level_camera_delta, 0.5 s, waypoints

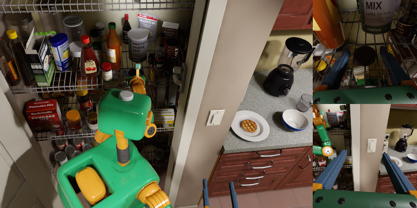R 255 851 406, 6 7 100, 100 5 -6, 80. L -72 911 1039, -17 35 92, 98 -1 18, 67. Camera 2213, 4 74 67, 100 -5 0

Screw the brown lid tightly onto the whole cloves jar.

R500500500500500500500 L501499500500500500469
